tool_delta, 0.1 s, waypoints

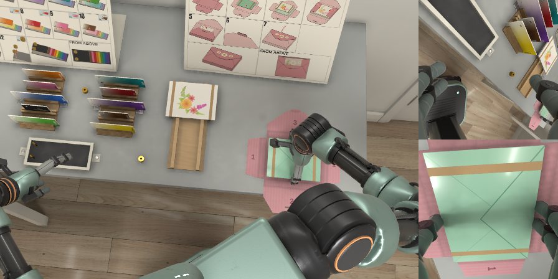R 240 1283 348, 0 100 1, 10 -1 100, 108, tips 0 -63 145, 12 62 147, -12 62 147. L -376 1171 281, 37 81 45, 65 -58 50, 101, tips 0 60 146, 12 -58 147, -12 -58 147. Base. Camera 1308, 0 95 30, 100 0 0

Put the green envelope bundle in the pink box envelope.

R500501506500501500485t500504501i500497500m500496501 L500500500500500500499t500500500i500502501m500502501 B499500500
